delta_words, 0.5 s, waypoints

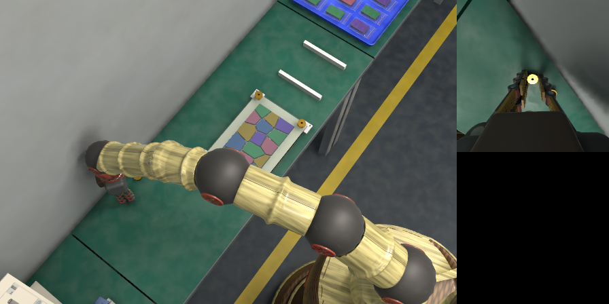R -346 1497 499, 1 100 0, -27 0 96, 24. Base. Camera 1520, -3 92 39, 100 3 0

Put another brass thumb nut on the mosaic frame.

R right 47 up 47 away 19 ccw 19 close 4 B500500500
